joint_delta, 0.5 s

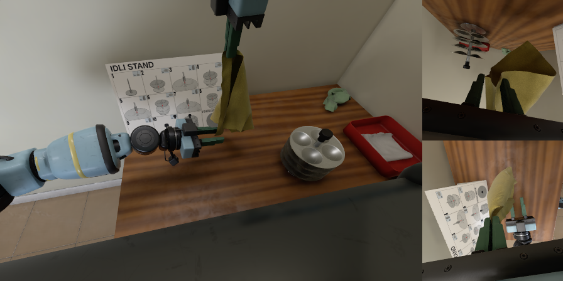R joints 134 29 -89 91 103 -97 -33, 514 -129 393, 18 1 -98, -98 -10 -18, 2. L joints 89 29 -94 101 128 -10 -61, 462 -96 165, 11 -96 -26, 99 12 1, 30. Torso joints 458. Base. Camera 154 -15 565, 58 -12 -80, -20 -98 0

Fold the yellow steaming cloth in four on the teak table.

R500500500500500500500503 L499495499495498502502500
